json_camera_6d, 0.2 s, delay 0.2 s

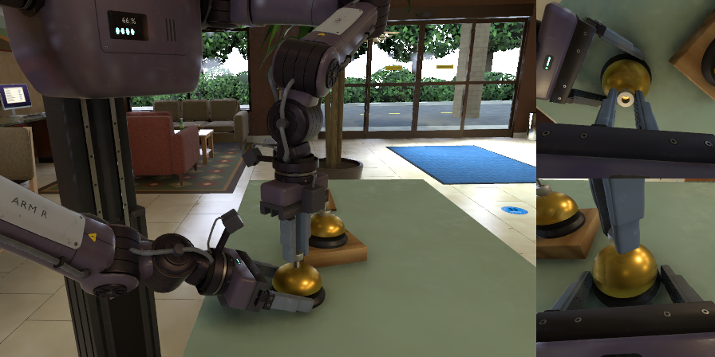R 37 180 618, 86 29 42, 36 24 -90, 92. L 45 116 605, 2 96 27, 69 -21 69, 22. Base. Camera 352, -2 -96 -26
{"right": {"position": [0.037, 0.180, 0.618], "rotation": [0.364, -0.926, -0.102, 0.364, 0.242, -0.900], "gripper": 0.092}, "left": {"position": [0.045, 0.116, 0.605], "rotation": [-0.722, -0.167, 0.671, 0.691, -0.208, 0.692], "gripper": 0.022}, "base": [0.000, 0.000, 0.000]}

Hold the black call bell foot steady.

{"right": {"position": [0.037, 0.179, 0.618], "rotation": [0.362, -0.926, -0.103, 0.364, 0.243, -0.899], "gripper": 0.082}, "left": {"position": [0.045, 0.124, 0.607], "rotation": [-0.710, -0.169, 0.684, 0.704, -0.205, 0.680], "gripper": 0.000}, "base": [0.000, 0.000, 0.000]}
